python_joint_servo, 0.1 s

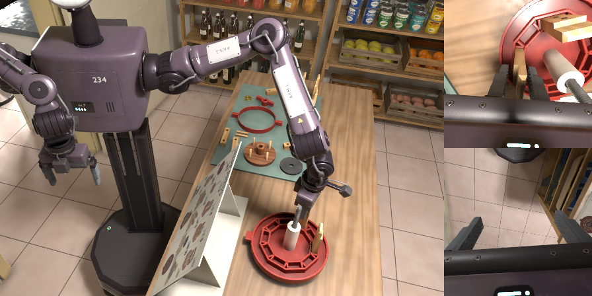R joints 153 13 -126 131 -37 36 -155, 321 -35 1097, 0 0 -100, 0 100 0, 110. L joints -13 120 -30 90 -46 29 -28, 341 618 976, 0 0 -100, 82 -57 0, 29. Torso joints 782. Base. Camera 979 338 1856, -72 3 -70, 2 100 2
right.servo_j([2.663, 0.222, -2.195, 2.279, -0.646, 0.624, -2.699])
right.gripper.move(0.110)
left.servo_j([-0.219, 2.089, -0.517, 1.565, -0.808, 0.509, -0.485])
left.gripper.move(0.029)
torso.move(0.782)
base.move(0.000, 0.000, 0.000)

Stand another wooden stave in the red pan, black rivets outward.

left.servo_j([-0.167, 2.137, -0.537, 1.579, -0.834, 0.552, -0.491])
